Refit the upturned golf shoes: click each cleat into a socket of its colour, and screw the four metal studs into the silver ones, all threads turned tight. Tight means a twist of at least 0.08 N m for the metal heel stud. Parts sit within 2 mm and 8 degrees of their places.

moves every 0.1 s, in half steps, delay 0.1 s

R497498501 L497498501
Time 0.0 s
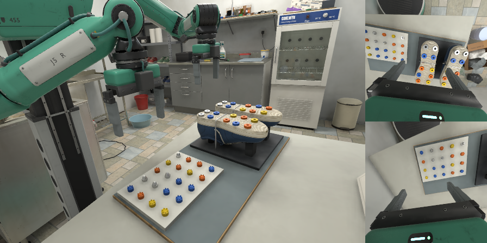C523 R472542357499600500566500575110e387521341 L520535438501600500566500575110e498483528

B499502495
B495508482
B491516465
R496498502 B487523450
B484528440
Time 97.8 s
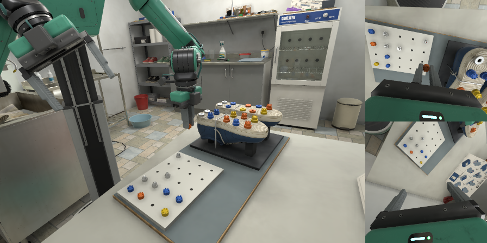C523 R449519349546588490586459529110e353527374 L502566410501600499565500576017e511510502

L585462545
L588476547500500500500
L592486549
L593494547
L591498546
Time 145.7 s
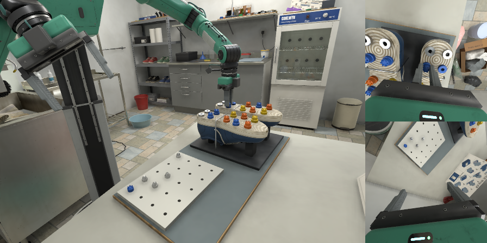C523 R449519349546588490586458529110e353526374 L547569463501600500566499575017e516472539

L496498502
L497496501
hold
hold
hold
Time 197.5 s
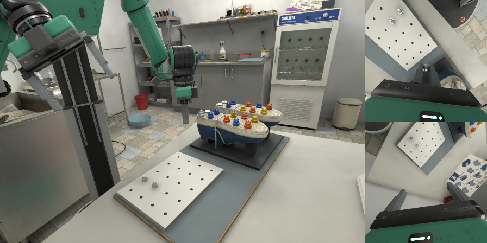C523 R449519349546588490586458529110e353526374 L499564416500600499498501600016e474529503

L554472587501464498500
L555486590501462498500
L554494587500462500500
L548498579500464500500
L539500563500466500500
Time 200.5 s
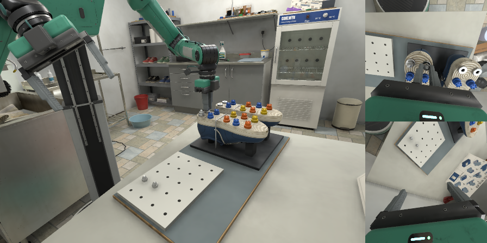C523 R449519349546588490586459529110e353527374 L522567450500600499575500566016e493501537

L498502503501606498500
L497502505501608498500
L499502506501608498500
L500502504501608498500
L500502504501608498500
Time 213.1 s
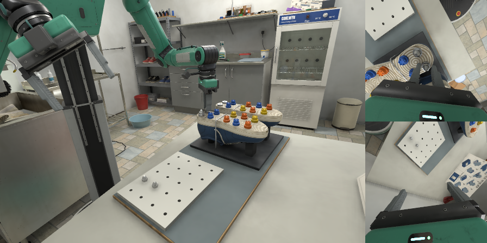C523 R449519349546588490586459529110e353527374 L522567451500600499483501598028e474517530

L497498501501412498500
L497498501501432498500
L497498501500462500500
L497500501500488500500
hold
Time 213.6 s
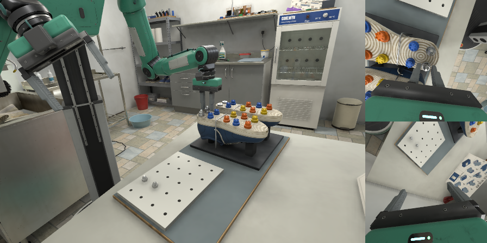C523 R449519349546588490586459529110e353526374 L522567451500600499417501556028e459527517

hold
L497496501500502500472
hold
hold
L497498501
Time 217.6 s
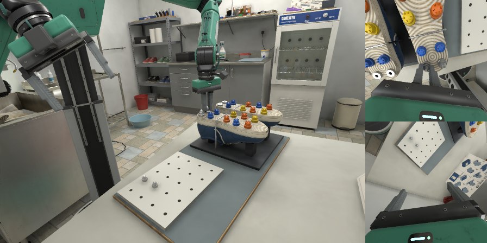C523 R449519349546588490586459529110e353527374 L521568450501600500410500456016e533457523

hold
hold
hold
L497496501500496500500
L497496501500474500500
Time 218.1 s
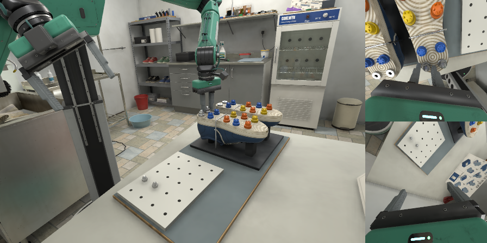C523 R450519349546588490586459529110e353527374 L521568450501600500411500455028e533457523

L497498501500446500500
L497498501500420500500e491514511
L497498501498402499500
L497498501500396500500
L497498501501392498500e486522515
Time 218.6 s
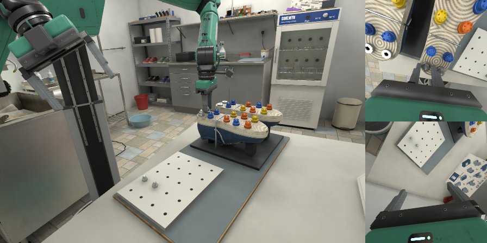C523 R449519349546588490586459529110e353527374 L521568450500600499456500410028e532459525

L497498501501394498500
L497498501500394500500e479530520
L499498502500394500500
L496498502500394500500
L497498501500392500500e464546525
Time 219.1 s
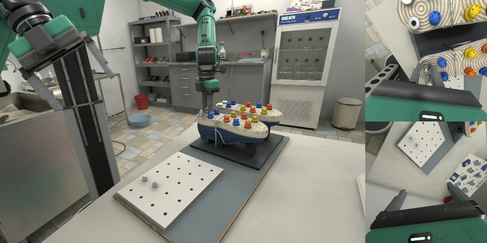C523 R449519349546588490586459529110e353527374 L521568450500600500551500414028e527465529

L497498501501394498500
L497498501501396498500e449562525
L497498501500394500500
L497498501500392500500
L497498501501396498500e435570514
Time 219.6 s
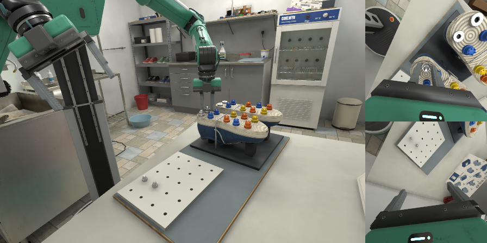C523 R449519349546588490586459529110e353527374 L521568450500600500599500487028e515479536

L497498501500394500500
L497498501500394500500
L498498499500396500500
L498498499500394500500
L499498502501394498500
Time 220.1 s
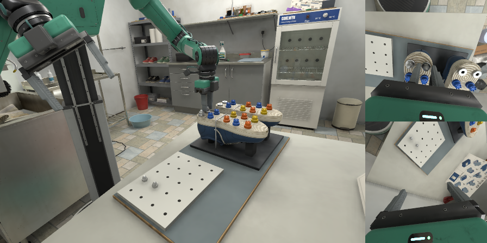C523 R449519349546588490586459529110e353526374 L521568450500600500566500575028e497497538

L497500501501394498500
L497498501500394500500
L497498501502394501500
L497498501502394501500
L497498501500398500500
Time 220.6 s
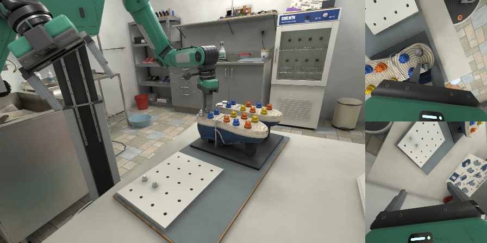C523 R449519349546588490586459529110e353526374 L522568451500600500472500596028e476515531

L497498501500412500500
L497498501500434500500
L499500502501464498500
L497500501501486498500
L499498502
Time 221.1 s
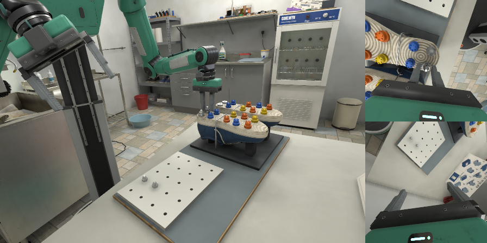C523 R449519349546588490586459529110e353526374 L522568451501600500416501555028e460526519

hold
L497496501500502500500
hold
L497498501500500500472
hold
hold
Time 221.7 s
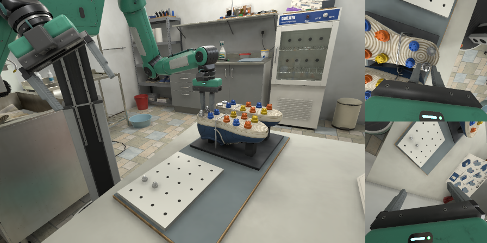C523 R449519349546588490586459529110e353526374 L522568451500600500416500555019e460526519

hold
L497498501500520500500
L499498502498552499500
L499498502498582499500
L499498502499600497500
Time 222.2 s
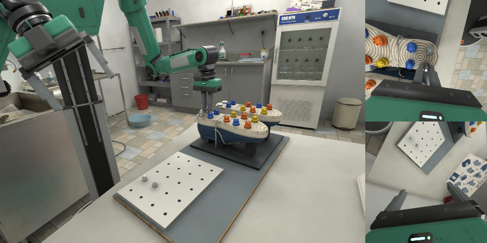C523 R449519349546588490586459529110e353526374 L522568451500600500423500563016e464524522

L499498502499610497500e588438556
L499498502501612498500
L499498502501614498500
L499498502499612497500
L499498502499612497500
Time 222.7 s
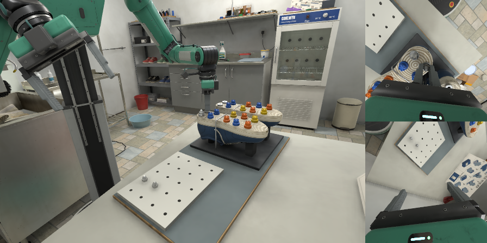C523 R449519349546588490586459529110e353527374 L522568451500600500518500598016e485508535

L499498502499614497500
L499498502501612498500
L499498502501614498500
L497498501501612498500
L497498501501612498500
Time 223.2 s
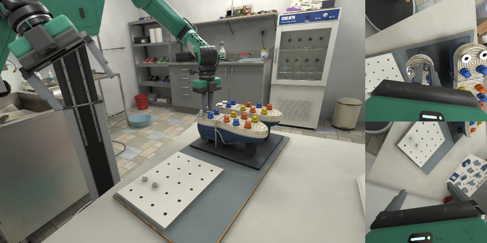C523 R449519349546588490586459529110e353527374 L521568450500600500594500534016e507488538

L497498501498614499500
L499498502500612500500
L499498502501606498500
L499498502501594498500
L499498502500582500500
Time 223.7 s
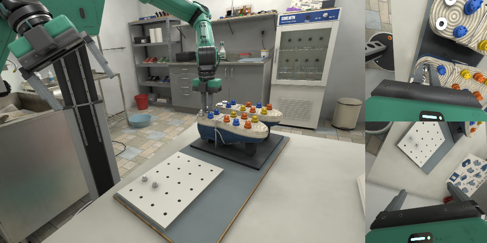C523 R449519349546588490586459529110e353527374 L521568450500600500578500437016e523470532

L499498502500570500500
L499498502500548500500
L497498501498524499500
hold
L497498501500504500500
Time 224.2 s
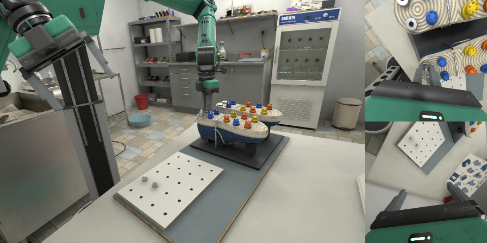C523 R449519349546588490586459529110e353527374 L521568450501600499537499407017e528463528

hold
hold
L497498501500502500515
hold
hold
hold
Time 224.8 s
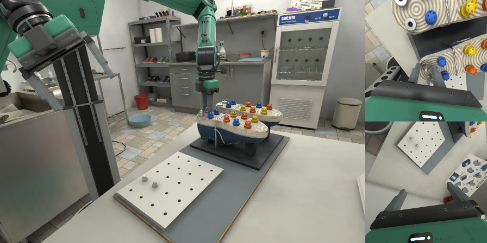C523 R449519349546588490586459529110e353527374 L521568450500600499536499407032e529463528

L496494502500494500500
L496488502500484500500
L496478500501474498500
L494466499501466498500e502486504
L486464489500462500500
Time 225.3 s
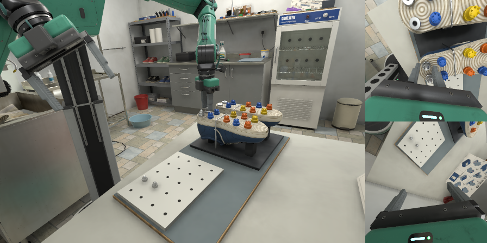C523 R449519349546588490586459529110e353527374 L521566450500600500545500411032e529462528

L473470474500462500500
L460480462500462500500
L450490451500462500500
L446498443500462500500
L443500439500462500500
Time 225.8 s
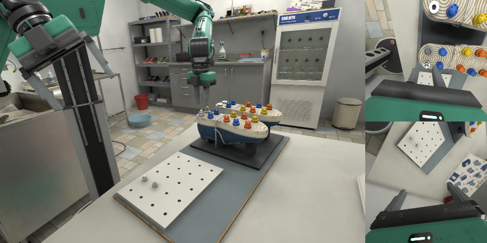C523 R449519349546588490586459529110e353527374 L514560442500600500574500433032e525473528

L444506442500464500500
L444512442500462500500
L446520443500462500500e444598449
L446528446498462499500
L448534447498462499500
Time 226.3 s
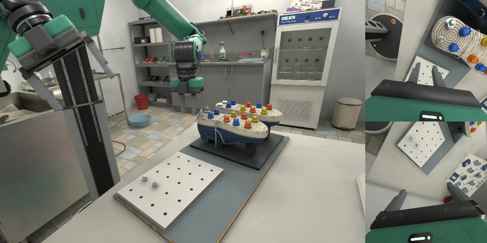C523 R449519349546588490586459529110e353527374 L501562427500600500592500460032e512501517

L450536448500462500500
L451538449500462500500
L451538449500462500500
L451536449498462499500
L451536449498462499500
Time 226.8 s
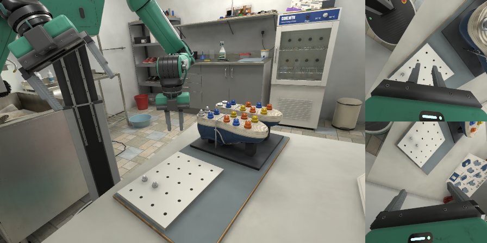C523 R449519349546588490586459529110e353527374 L487573412500600500600500498032e496520503

L450536451500464500500
L450538451500462500500
L451538449498462499500
L452536447498462499500
L453536450500462500500
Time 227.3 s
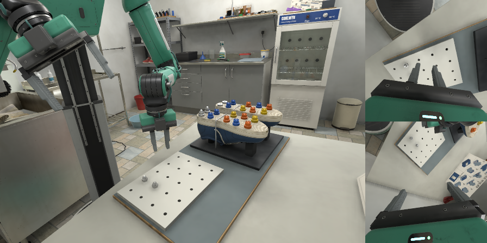C523 R449519349546588490586459529110e353527374 L474584398500600500594500534032e479531490

L452536452500462500500
L458530458498462499500
L465524465498462499500
L473518474500464500500
L483512482500468500500
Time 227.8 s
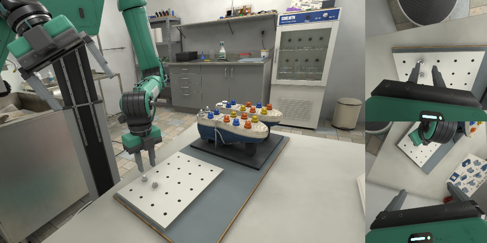C523 R449519349546588490586459529110e353527374 L463593386501600500576500565032e463536478

L491506492500478500500
hold
hold
hold
hold
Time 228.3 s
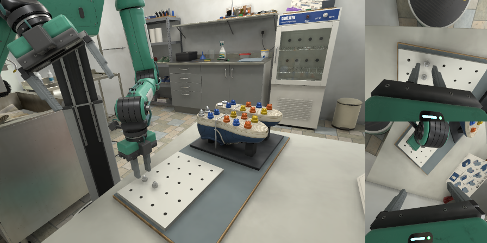C523 R449519349546588490586458529110e353527374 L461595383500600500565500576032e457537475

L501514503
L501530503498500499500
L501530503
L499520502
L499510502
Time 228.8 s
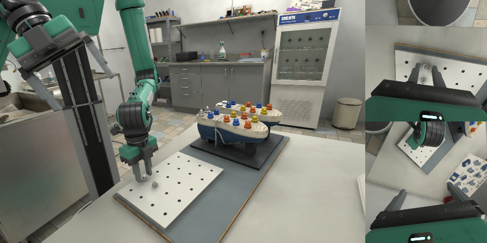C523 R449519349546588490586458529110e353527374 L461599384501600500565500576032e457537475

hold
hold
hold
L500498500500500500468
hold
hold
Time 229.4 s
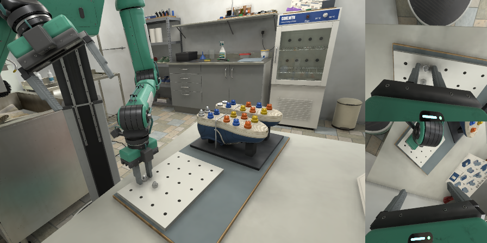C523 R449519349546588490586458529110e353527374 L461601383501600500565500576021e457537475

hold
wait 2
L499492502500496500500
L499480502500488500500
L503458507500482500500
L511436516500476500500
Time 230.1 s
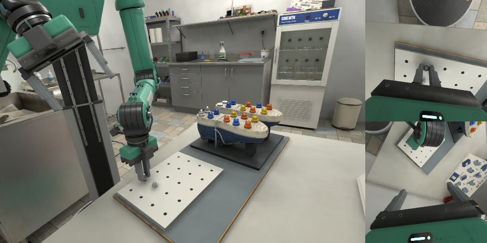C523 R449519349546588490586458529110e353527374 L461599383501600500562500579016e456537475

L527428533500474500500
L544432555500472500500
L559438569500472500500
L565444575500472500500
L565446575502472501500
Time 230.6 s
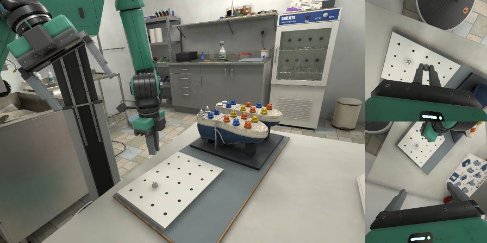C523 R449519349546588490586458529110e353527374 L472581396500600499538501592016e455536485

L563446574503472499500
L564444572501472498500
L564446572500472500500
L563446574500472500500
L563448576500472500500
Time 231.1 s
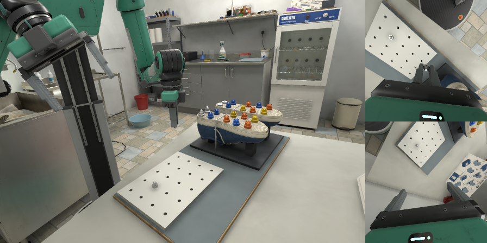C523 R449519349546588490586458529110e353527374 L488567414500600499515501599016e456534498

L565456577500472500500
L567468578503472499500
L571480579503472499500e512488533
L572492582500472500500e510488537
L572498582500472500500
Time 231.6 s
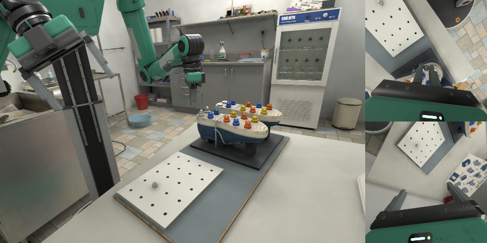C523 R449519349546588490586458529110e353526374 L507557435500600500489500599016e457531507

L571500583500472500500
L571498583501472498500
L571498583501472498500e515486526
L569498579501472498500e535472547
L563500574500472500500e549458570
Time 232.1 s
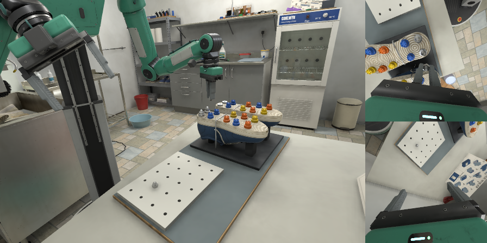C523 R449519349546588490586458529110e353527374 L528557459500600499461501592016e459528515

L550500561500474500500e548454567
L533498541500478500500e531468542
L515496521501486498500e514488516
L503496507501494498500
hold
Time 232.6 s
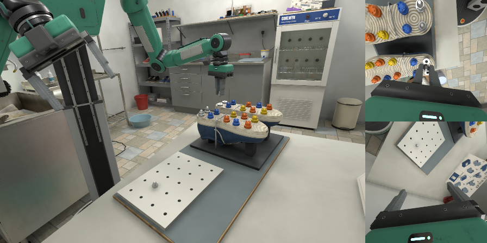C523 R450519349546588490586459529110e353527374 L539557471501600500444501583016e468520528

hold
hold
L500518504
L502536508
L501538505500498500500
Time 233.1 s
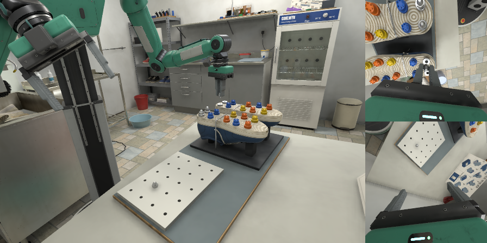C523 R449519349546588490586459529110e353527374 L539559471501600500444500583016e467520528

L499530502
L496522500
L496516500
L497510501
L497506501500504500500
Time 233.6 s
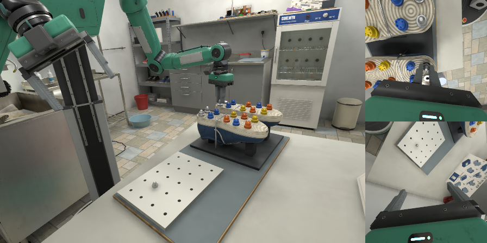C523 R449519349546588490586459529110e353527374 L539567472501600500444500583016e465521527

L497506501500528500500
L497506501500556500500
L497506501500582500500
L497506501498600499500
L497506501499608497500e557432556
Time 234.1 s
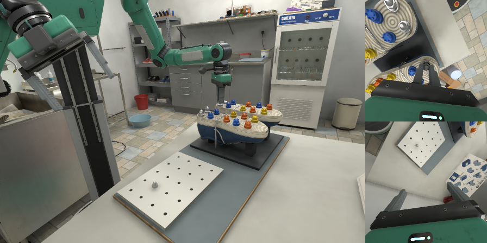C523 R449519349546588490586458529110e353527374 L539567471501600500478500597016e471516533

L496506502501610498500
L498506503501608498500
L498506503500610500500
L498504503501610498500
L498504503501610498500
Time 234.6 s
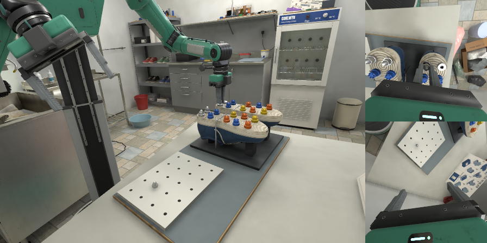C523 R449519349546588490586458529110e353527374 L539567471501600499577500564016e486497545

L498504503501610498500
L500504504501612498500
L500504504501612498500
L500504504501612498500
L500504504501610498500
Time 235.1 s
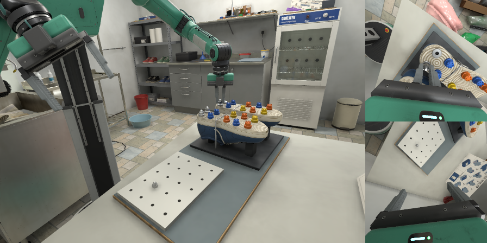C523 R449519349546588490586458529110e353527374 L539567470500600499595500468016e502478548

L500504504501612498500e552440485
L500504504501610498500e530466490
L500504504501610498500e508494495
L501504503499610497500e496510500
L501504503498610499500e496508500
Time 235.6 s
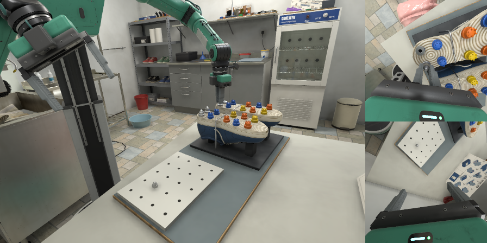C523 R449519349546588490586459529110e353527374 L538567470500600500523500403016e511467546

L501504503498612499500e505498496
L502504501498608499500e505498496
L502504501500594500500
L500504500498572499500
L500504500498540499500
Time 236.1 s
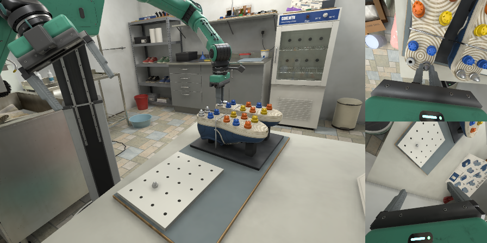C523 R449519349546588490586458529110e353526374 L538567471500600500436500423016e513465546

hold
hold
hold
L500504500500502500512
hold
hold
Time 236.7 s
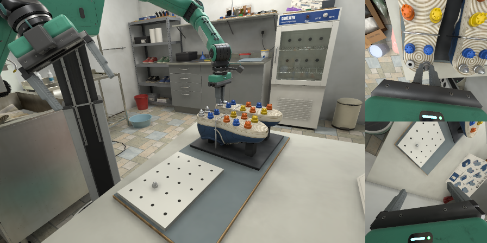C523 R449519349546588490586459529110e353526374 L538567471500600500427500431017e515462545

hold
L495496501499486497500
L495496501499460497500e478528510
L497496501500432500500
L497496501500410500500
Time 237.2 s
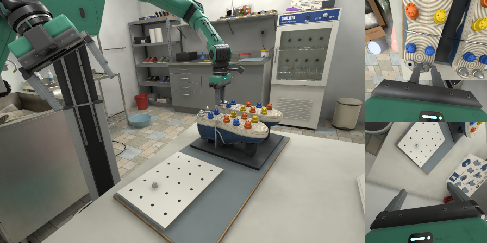C523 R449519349546588490586459529110e353527374 L538568470501600500437501422028e513465546

L497496501500398500500e451562512
L498496499500396500500
L497498501500396500500e445570502
L497498501500394500500
L497498501500392500500
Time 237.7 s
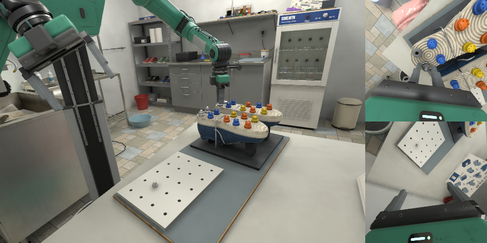C523 R449519349546588490586459529110e353527374 L539567471501600500523500403028e500481549

L500498500500394500500e446568485
L499498502502394501500
L497498501502394501500e444570473
L497498501500394500500
L497498501500396500500
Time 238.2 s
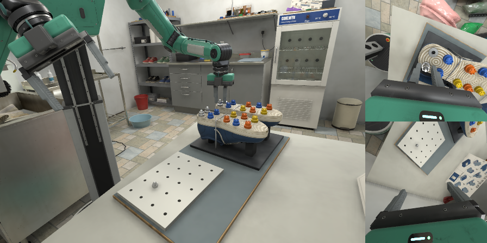C523 R449519349546588490586459529110e353527374 L539567471500600500594500467028e484499544

L497498501500394500500e445568452
L497500501502394501500
L497500501502394501500
L499498502500396500500
L499498502500394500500e450556425
